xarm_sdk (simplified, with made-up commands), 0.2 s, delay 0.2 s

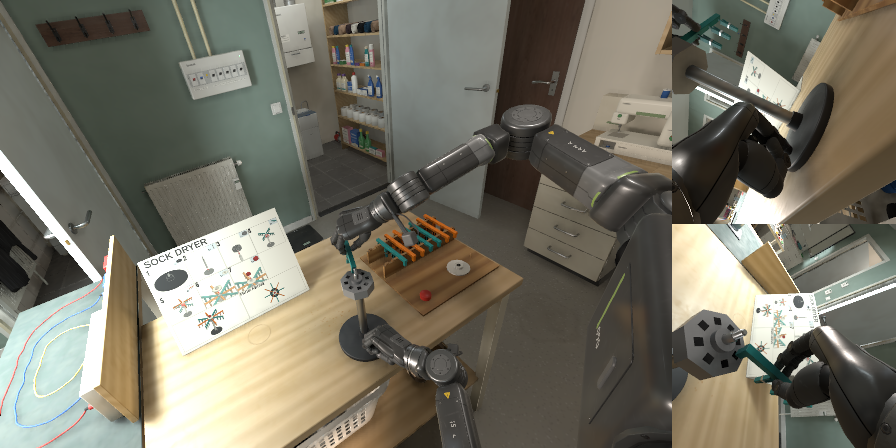R 560 -126 261, 41 -14 -90, 66 72 20, 8, tips 15 35 124, 24 58 126, 6 58 126, -10 43 56, -22 41 51. L 459 -29 20, 63 23 -74, -75 41 -52, 0, tips 21 -44 80, 17 -51 125, 6 -43 75, -10 -40 66, -22 -38 60. Base. Camera 168 351 758, 55 -62 -56, -81 -57 -15
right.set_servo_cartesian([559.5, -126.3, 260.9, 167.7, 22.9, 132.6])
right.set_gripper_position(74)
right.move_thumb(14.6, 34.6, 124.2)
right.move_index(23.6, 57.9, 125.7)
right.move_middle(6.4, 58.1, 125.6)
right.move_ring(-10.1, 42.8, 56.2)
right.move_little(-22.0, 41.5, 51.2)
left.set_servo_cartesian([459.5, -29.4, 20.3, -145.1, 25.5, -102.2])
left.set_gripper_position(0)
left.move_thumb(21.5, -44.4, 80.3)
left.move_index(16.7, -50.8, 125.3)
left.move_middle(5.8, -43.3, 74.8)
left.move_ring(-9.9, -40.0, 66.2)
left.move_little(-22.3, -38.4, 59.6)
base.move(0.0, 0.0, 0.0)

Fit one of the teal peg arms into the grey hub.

right.set_servo_cartesian([558.1, -128.9, 253.9, 169.1, 21.7, 133.1])
right.set_gripper_position(0)
right.move_thumb(14.6, 37.7, 123.2)
right.move_index(23.6, 56.9, 124.7)
right.move_middle(6.4, 56.8, 124.5)
right.move_ring(-10.0, 41.0, 61.0)
right.move_little(-21.5, 40.2, 55.5)
left.set_servo_cartesian([458.5, -27.9, 11.5, -146.2, 25.6, -102.6])
left.move_thumb(21.4, -44.5, 80.4)
left.move_index(17.7, -47.5, 123.2)
left.move_middle(5.7, -43.3, 75.6)
left.move_ring(-10.1, -40.2, 65.9)
left.move_little(-22.3, -38.4, 59.5)
base.move(0.0, -0.1, 0.0)
